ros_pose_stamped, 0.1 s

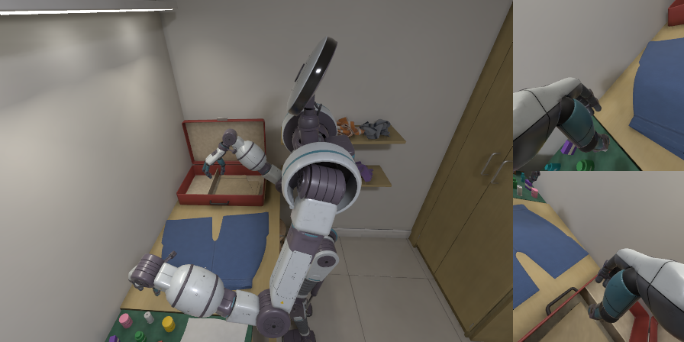R 519 -369 238, 3 -7 -100, 92 39 0, 52, tips 21 22 153, 30 94 154, 6 94 154. L 649 310 147, 0 0 -100, -92 39 0, 57, tips 22 -19 153, 30 -96 155, 6 -97 154. Base. Camera 121 803 1056, 10 -82 -56, -99 -9 -6
right_pose: {position: {x: 0.5185, y: -0.3687, z: 0.2375}, orientation: {x: 0.552, y: 0.833, z: -0.023, w: 0.032}}
right_gripper: {position: 0.0518}
right_thumb: {thumb_x: 0.0214, thumb_y: 0.0219, thumb_z: 0.1532}
right_index: {index_x: 0.0298, index_y: 0.0942, index_z: 0.1544}
right_middle: {middle_x: 0.0056, middle_y: 0.0939, middle_z: 0.1543}
left_pose: {position: {x: 0.6487, y: 0.3098, z: 0.1473}, orientation: {x: 0.554, y: -0.833, z: -0.002, w: 0.000}}
left_gripper: {position: 0.0568}
left_thumb: {thumb_x: 0.0216, thumb_y: -0.0193, thumb_z: 0.1532}
left_index: {index_x: 0.0297, index_y: -0.0964, index_z: 0.1549}
left_middle: {middle_x: 0.0060, middle_y: -0.0966, middle_z: 0.1545}
base: {forward: 0.0000, left: 0.0000, turn_left: 0.000}

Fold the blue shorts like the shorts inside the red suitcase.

right_pose: {position: {x: 0.5419, y: -0.3423, z: 0.2285}, orientation: {x: 0.489, y: 0.871, z: -0.020, w: 0.040}}
right_gripper: {position: 0.0524}
right_thumb: {thumb_x: 0.0212, thumb_y: 0.0221, thumb_z: 0.1533}
right_index: {index_x: 0.0298, index_y: 0.0945, index_z: 0.1544}
right_middle: {middle_x: 0.0056, middle_y: 0.0941, middle_z: 0.1544}
left_pose: {position: {x: 0.6483, y: 0.3013, z: 0.1423}, orientation: {x: 0.517, y: -0.856, z: -0.002, w: 0.000}}
left_gripper: {position: 0.0580}
left_thumb: {thumb_x: 0.0216, thumb_y: -0.0183, thumb_z: 0.1532}
left_index: {index_x: 0.0297, index_y: -0.0944, index_z: 0.1549}
left_middle: {middle_x: 0.0060, middle_y: -0.0946, middle_z: 0.1545}
